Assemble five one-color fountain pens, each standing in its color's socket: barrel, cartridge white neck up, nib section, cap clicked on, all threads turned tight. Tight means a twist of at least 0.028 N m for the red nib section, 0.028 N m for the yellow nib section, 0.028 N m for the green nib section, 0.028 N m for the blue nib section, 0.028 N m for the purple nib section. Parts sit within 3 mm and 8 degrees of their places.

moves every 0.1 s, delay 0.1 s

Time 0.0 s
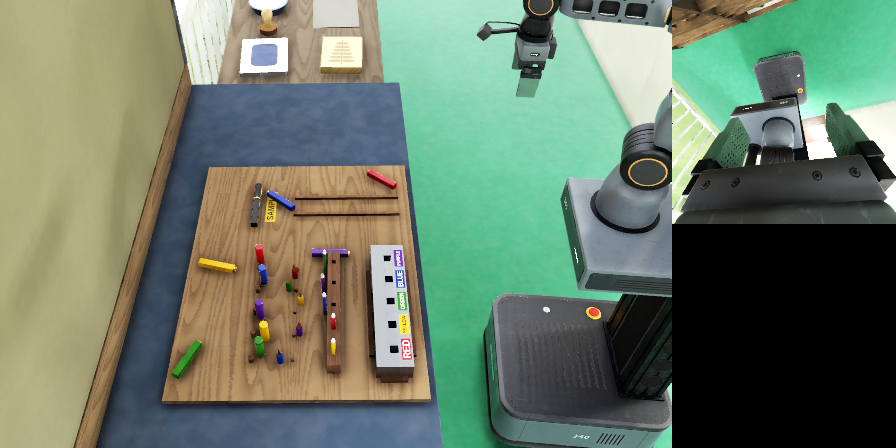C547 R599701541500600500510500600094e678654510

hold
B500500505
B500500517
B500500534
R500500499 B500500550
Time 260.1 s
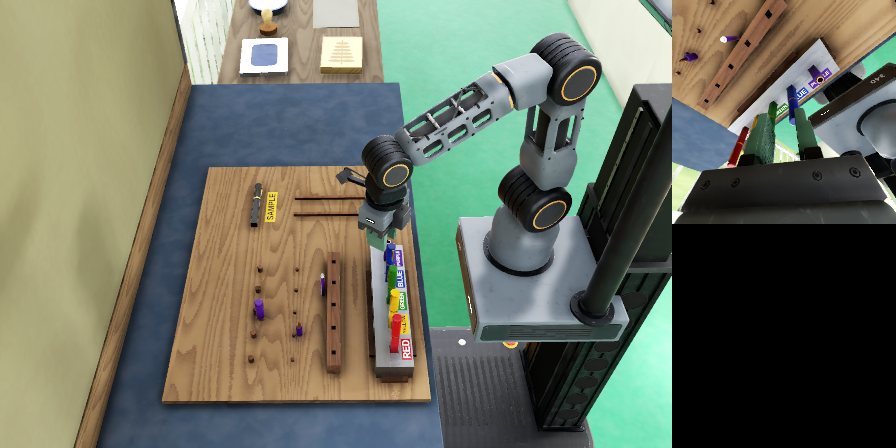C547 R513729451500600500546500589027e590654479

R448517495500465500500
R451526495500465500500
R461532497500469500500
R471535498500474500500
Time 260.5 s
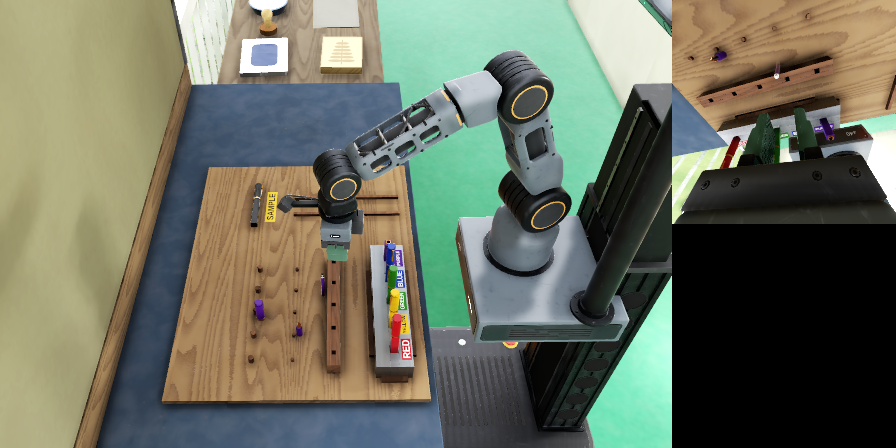C547 R493739449501600500498500600027e569660473

R484530499500484501500
R494522499500493501500
R499512500
hold
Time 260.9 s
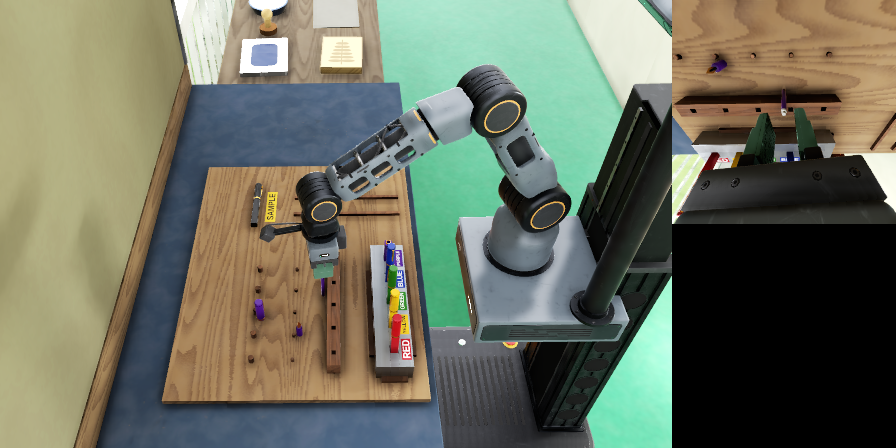C547 R489749449500600500482500598027e563663471

hold
hold
hold
R500507500
R500514500
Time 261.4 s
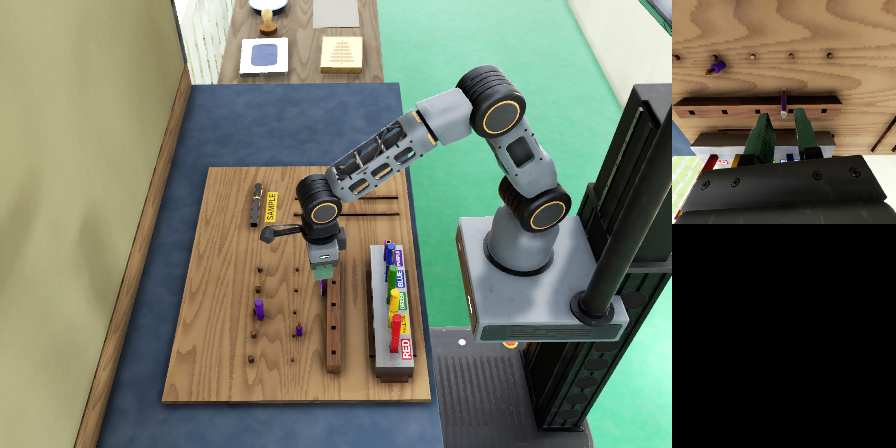C547 R488749449500600500482500598027e562663471

R500516500
R500512500
R500507500
hold
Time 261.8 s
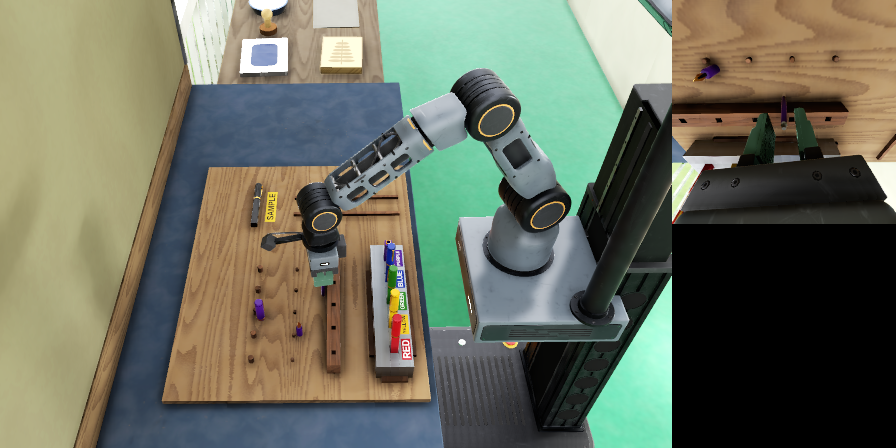C547 R488755449500600500482500598027e560665470

hold
R500499500500500500479
hold
hold
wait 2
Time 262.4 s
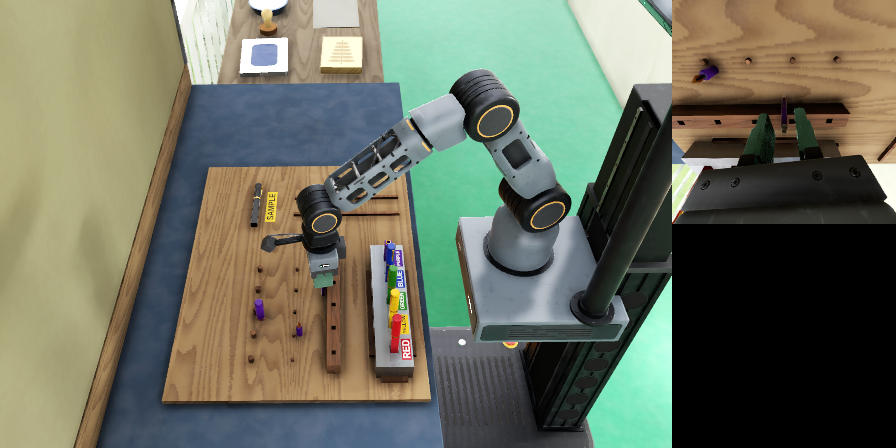C547 R488755449500600500482500598023e560665470

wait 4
R500500500500500500497
R500500500500500500504
hold
hold
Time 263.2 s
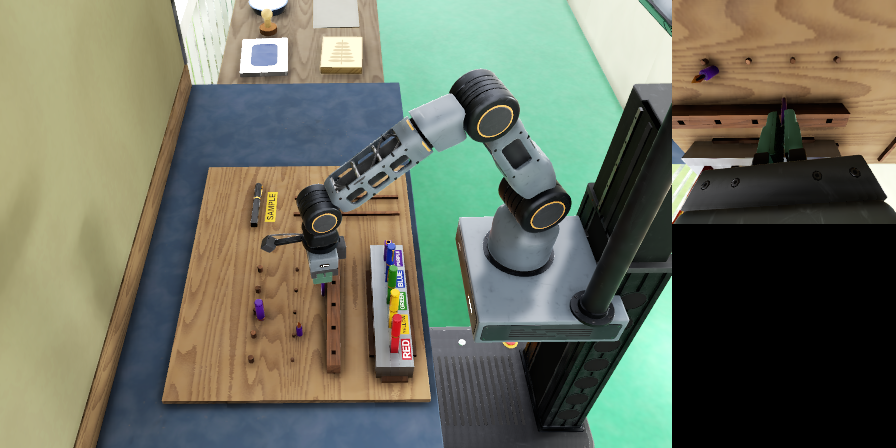C547 R488755449500600500482500598006e560665470

hold
hold
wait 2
R500488501500499500500
R502473502500497500500
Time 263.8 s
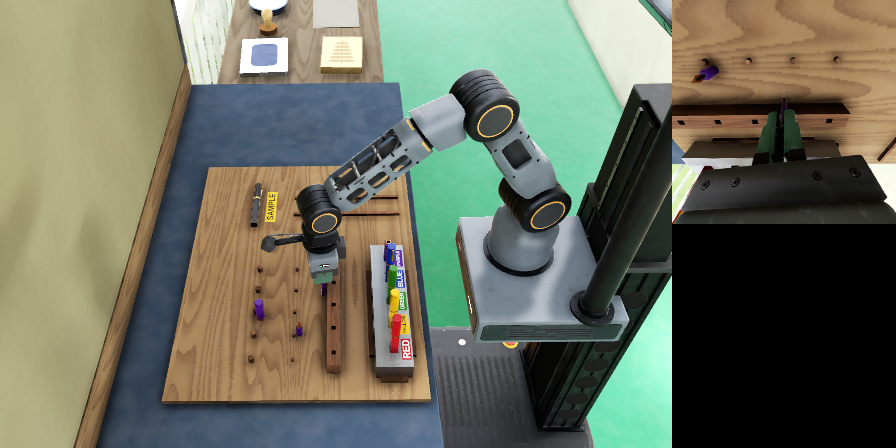C547 R488755449500600500482500598006e561664471

R511462505500488500500
R521457510500478500500
R530459515500472500500
R537466518500470499500
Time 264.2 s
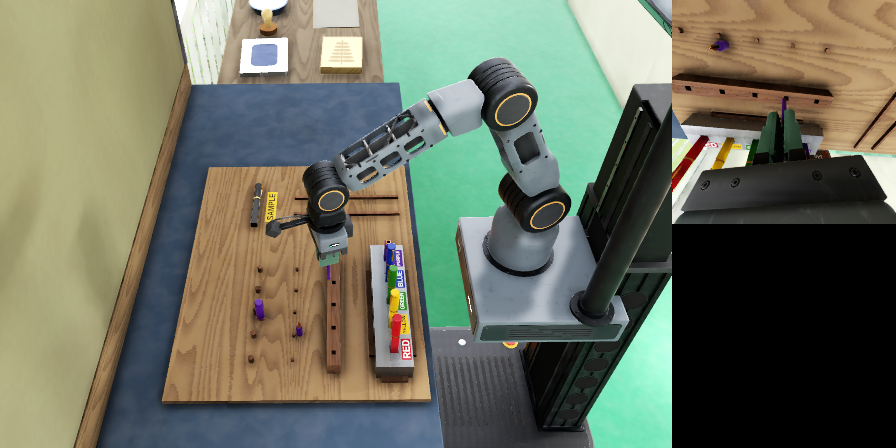C547 R495738452499600500460500592006e574658475

R542474520500469499500
R545479522500469499500
R543486522501473499500
R537494519501479499500
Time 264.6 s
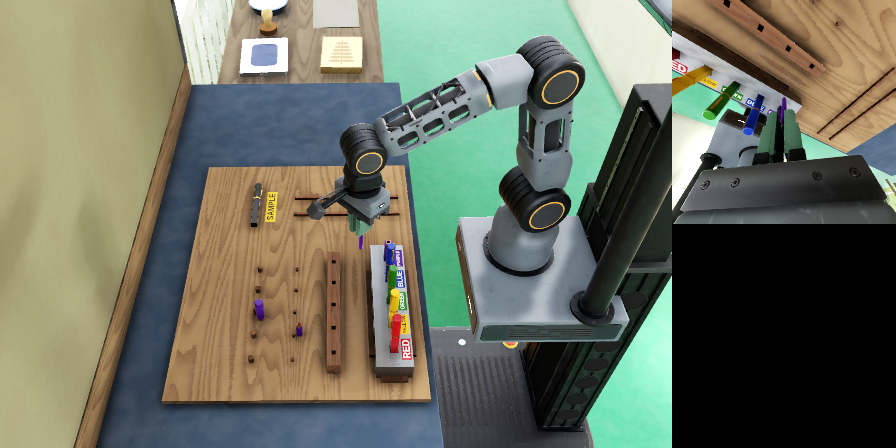C547 R513727461500600500423500564006e595653481

R526503512500488499500
R514508507
R505507503500499500500
hold
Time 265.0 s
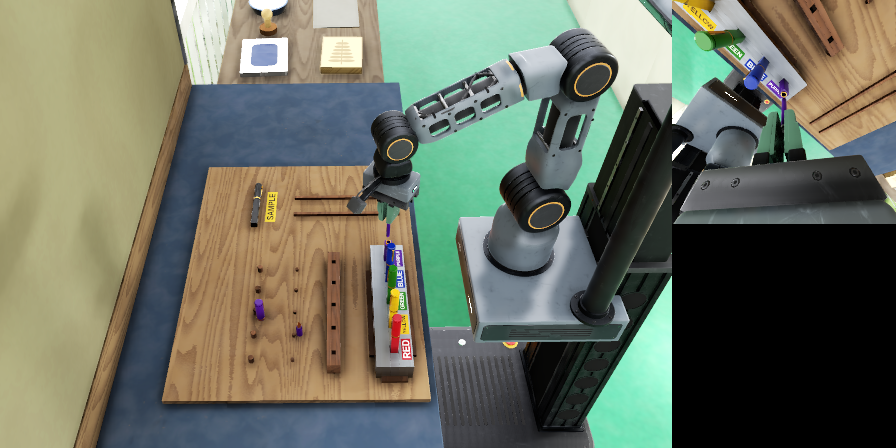C547 R523728466501600500415501552006e602653483

hold
hold
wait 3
R500505500
R500511500
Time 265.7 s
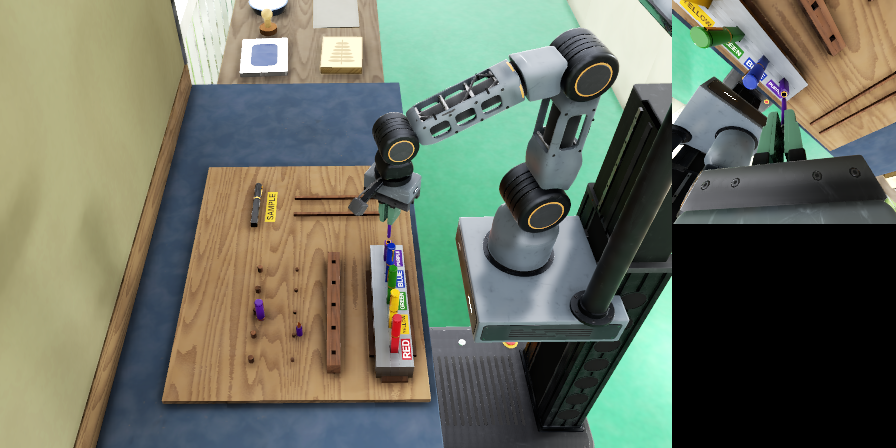C547 R523728466500600500414500552006e602653483

R500513500
R500513500
R500516500
R500521500
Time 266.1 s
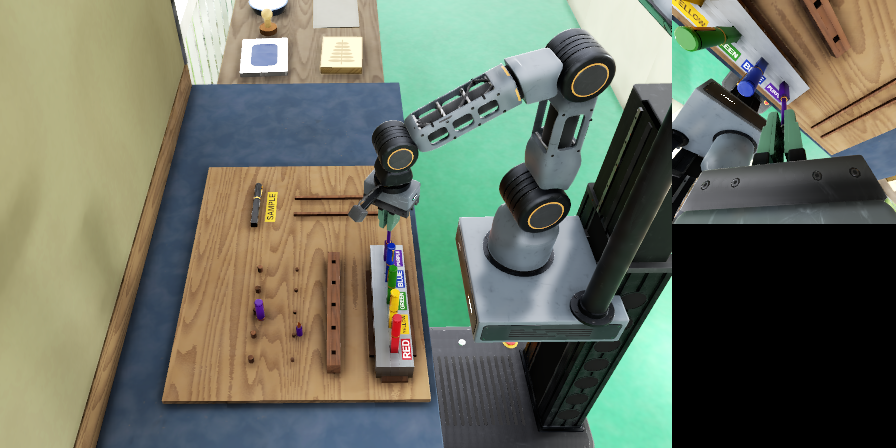C547 R523734466500600500414500552006e600653483

R500524500
R500524500
R500518500
R500512500500500500521
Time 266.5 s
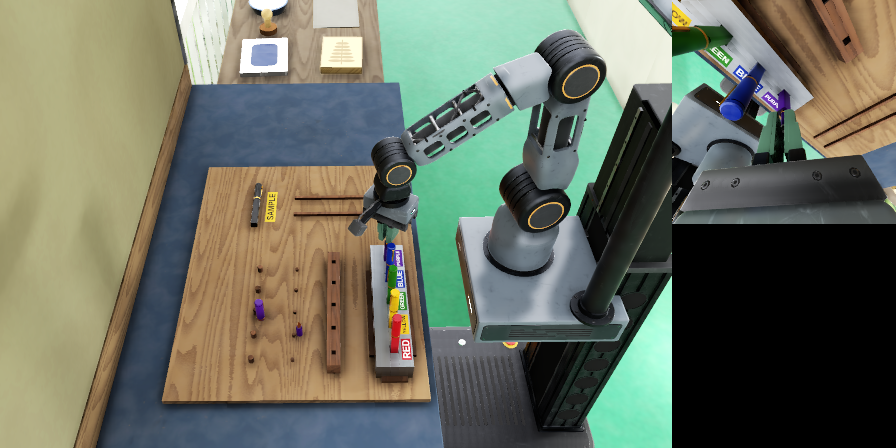C547 R523744466501600500414500552006e595653482

R500505500
hold
hold
hold
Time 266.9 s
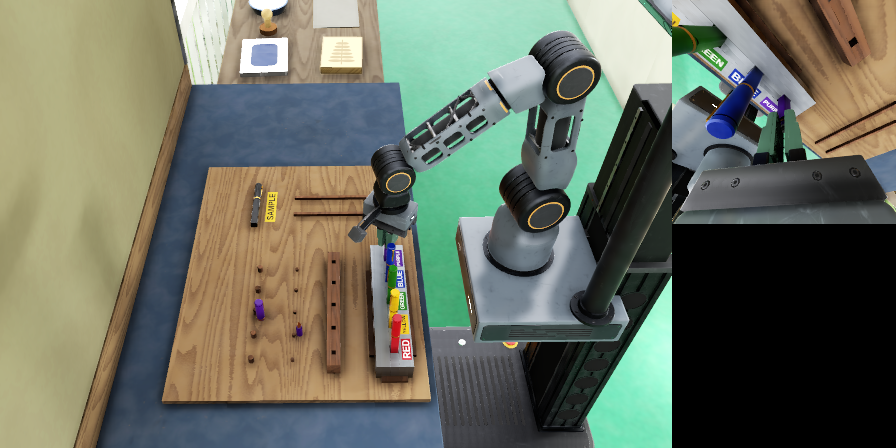C547 R523746466500600500414500552015e594653481

hold
hold
hold
hold
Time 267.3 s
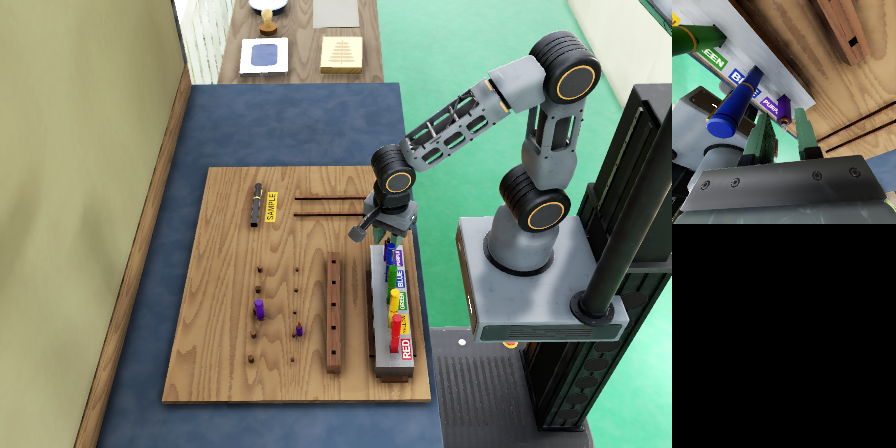C547 R523746466500600500414500552027e594653481

R500488500
R499474499500499500500
R495461496500496501500
R489456490500493500500
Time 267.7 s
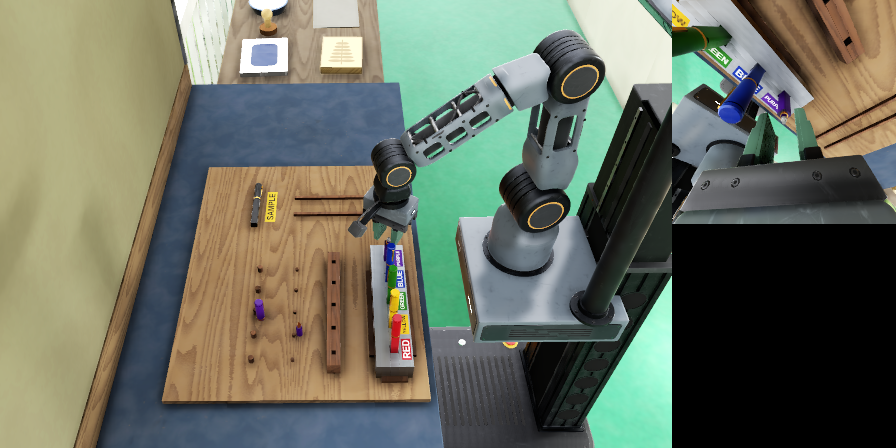C547 R522739465500600500414500551027e599653482

R478463481500488500500
R468476472500483500500
R461491466500481500500
R460502464500481500500
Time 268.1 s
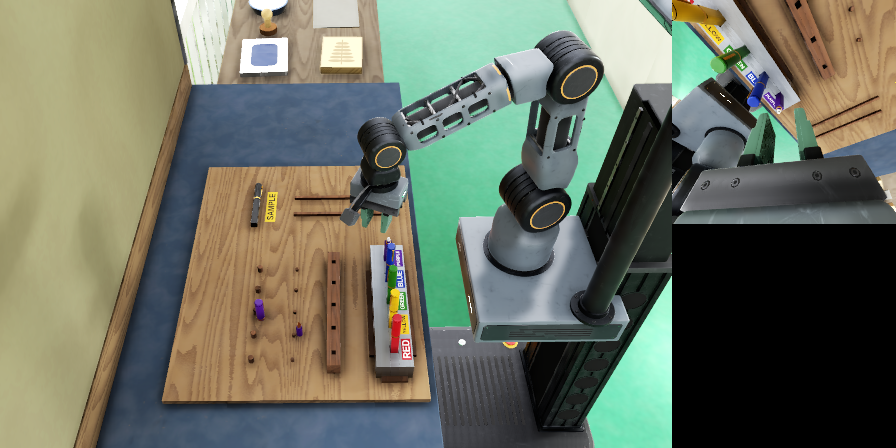C547 R512725456500600500405500532027e588654479

R460512465500482500500
R461518466500482500500
R463523467499481500500
R465527469499481500500
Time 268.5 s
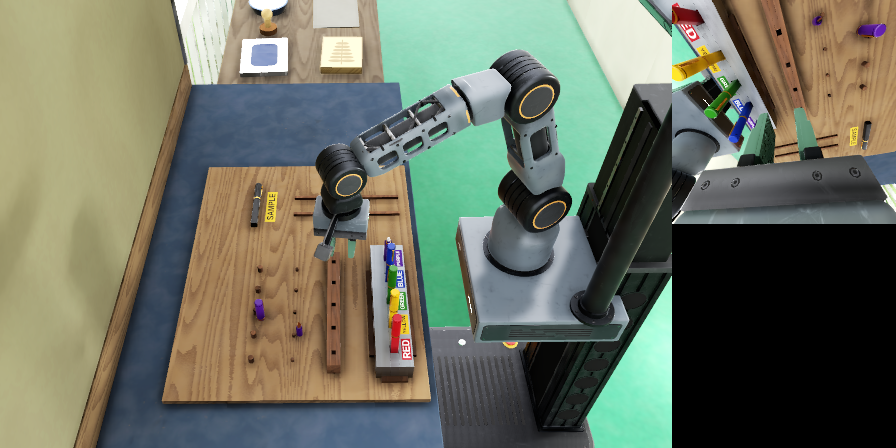C547 R494730441501600501400501505027e569660470

R467532471500481501500
R469536473500482501500
R475539478499485501500
R482540485499489501500
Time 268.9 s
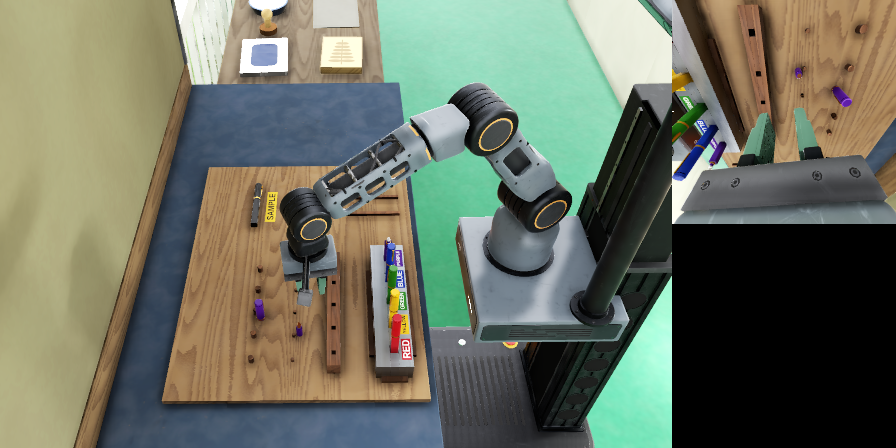C547 R481744429500600501403501478027e554671461

R490533492500494501500
R496523497
R499511499
R500503500499500500500
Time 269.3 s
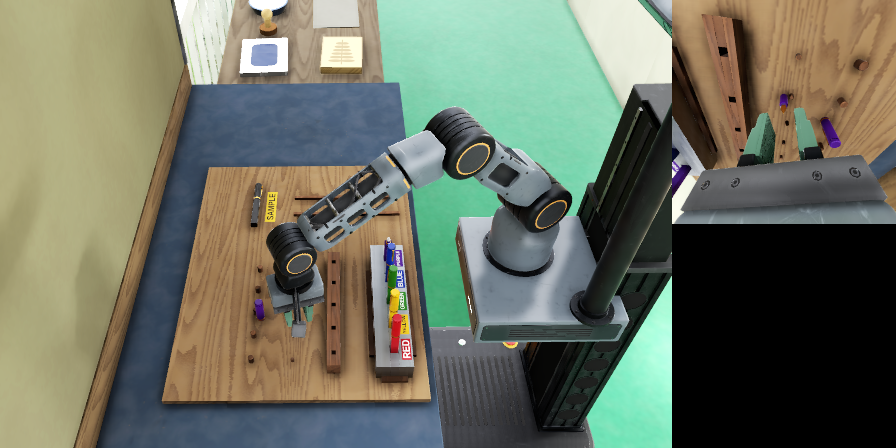C547 R477757425500600501405500470027e549676459

hold
hold
hold
R500507500
